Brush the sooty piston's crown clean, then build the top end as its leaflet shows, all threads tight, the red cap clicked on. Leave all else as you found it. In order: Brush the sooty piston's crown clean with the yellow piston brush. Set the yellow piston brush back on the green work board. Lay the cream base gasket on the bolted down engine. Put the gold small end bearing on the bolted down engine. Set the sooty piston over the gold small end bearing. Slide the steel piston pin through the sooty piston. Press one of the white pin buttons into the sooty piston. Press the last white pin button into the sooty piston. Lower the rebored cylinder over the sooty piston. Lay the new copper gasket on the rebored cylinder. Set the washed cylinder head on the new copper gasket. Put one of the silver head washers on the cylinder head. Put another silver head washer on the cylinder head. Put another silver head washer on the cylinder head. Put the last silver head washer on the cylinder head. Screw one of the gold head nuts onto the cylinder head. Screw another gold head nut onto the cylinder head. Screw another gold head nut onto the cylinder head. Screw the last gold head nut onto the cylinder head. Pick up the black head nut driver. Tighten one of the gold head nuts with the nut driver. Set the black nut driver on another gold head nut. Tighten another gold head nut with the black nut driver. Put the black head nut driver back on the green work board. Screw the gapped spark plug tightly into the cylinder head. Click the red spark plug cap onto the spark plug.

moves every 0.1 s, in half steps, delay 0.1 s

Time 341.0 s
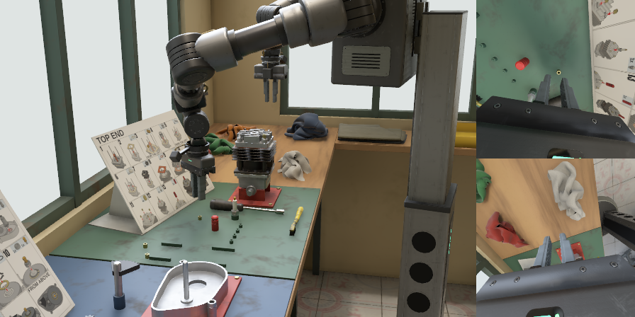C516 R529588743500600500593500463018e574493772 L470637624500600500438500579020e472532573

R504498517 L499508512
R501498506
hold
hold
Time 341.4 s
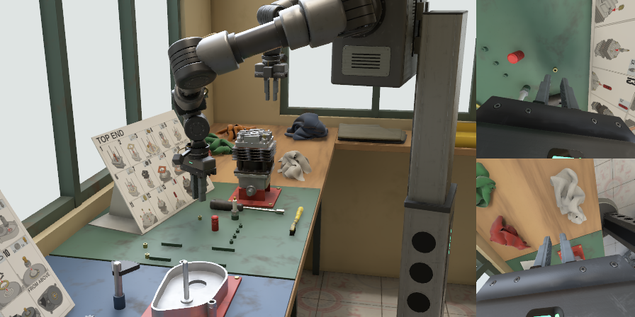C516 R529588747500600500593500463018e577493774 L470639627500600500434500575020e473535576

L500500498
L500504498500502500500
L500510498500508500500
L502524500500518500500
L502540500498530500500e506510521
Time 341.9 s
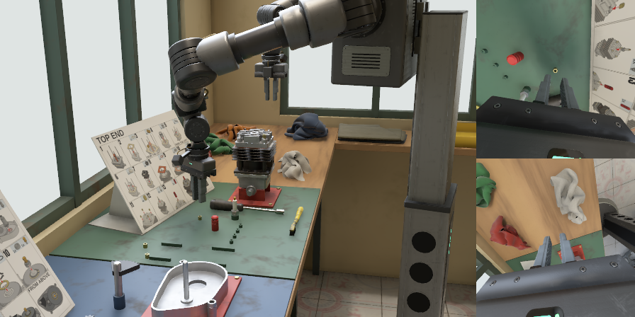C516 R529588746500600500593500463018e577493774 L470640627500600500436500577020e473535576

L502550498498534500500e509518523
L500548500500530502500
L500542498500520502500
L500534500
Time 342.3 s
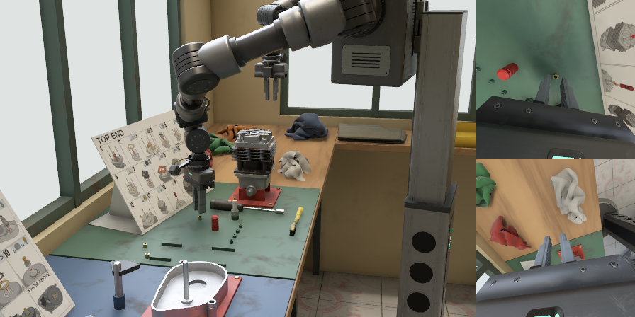C516 R529588747500600500593500463018e577493774 L470649626500600500452500588020e474538580

R500500500 L500522500500504500500
R500500500
hold
hold
